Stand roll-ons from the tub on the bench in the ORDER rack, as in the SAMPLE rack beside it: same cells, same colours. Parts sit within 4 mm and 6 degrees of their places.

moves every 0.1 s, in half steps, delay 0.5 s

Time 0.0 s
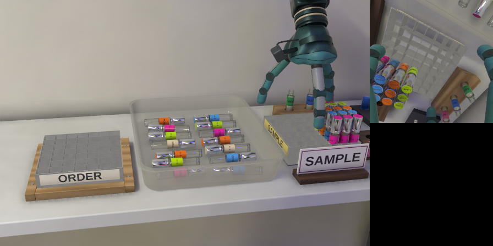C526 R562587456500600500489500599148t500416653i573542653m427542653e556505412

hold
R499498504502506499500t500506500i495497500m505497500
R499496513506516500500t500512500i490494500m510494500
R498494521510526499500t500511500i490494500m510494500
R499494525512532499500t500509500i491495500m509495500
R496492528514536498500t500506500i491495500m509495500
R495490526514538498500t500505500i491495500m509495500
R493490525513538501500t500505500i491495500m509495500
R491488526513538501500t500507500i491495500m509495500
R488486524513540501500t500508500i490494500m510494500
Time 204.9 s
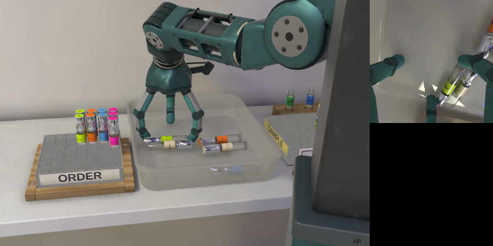C526 R495603458500600500498500400096t500443653i549528653m452528653e543536395

R552500516
R539500512
R525502507
R516504504
R509506502t500497500i502501500m497502500
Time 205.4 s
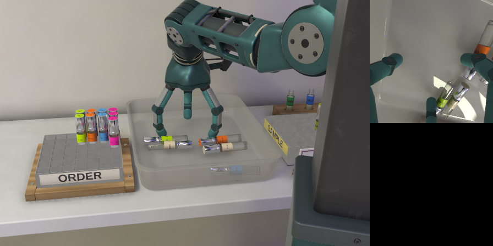C526 R505602461500600500498500400099t500442653i551529653m450529653e548538394

R502504501t500495500i504502500m495503500
hold
hold
hold
hold
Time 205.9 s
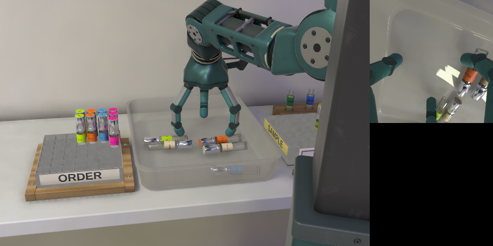C526 R513603463500600500498500400101t500441653i551529653m450529653e553539392

R500498500
R500484500
R500468500
R500458500
R500460500
R500474500
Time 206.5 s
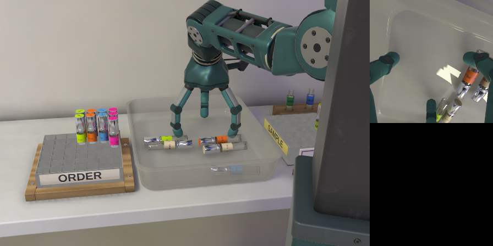C526 R513603463500600500498500400109t500437653i554531653m445531653e552539393

hold
hold
R500500500
R500498500499500498500t500506500i499499500m501500500
R498492499498494492500t500512500i494496500m506497500
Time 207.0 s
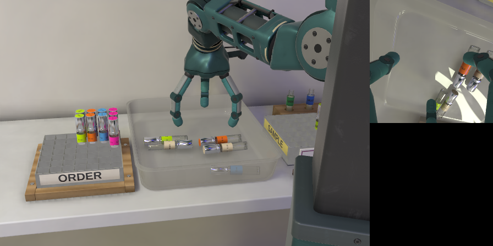C526 R513595463500600500498500400109t500437653i554531653m445531653e553539392

R496488499496488487500t500513500i491495500m509495500
R493490496495482481500t500507500i491495500m509495500
R490494495493480477500t500503500i490494500m509495500
R486498494492478473500t500502500i490494500m510494500
R485500492492476473500t500506500i490494500m510494500
R485502492492476471500t500511500i489494500m511494500
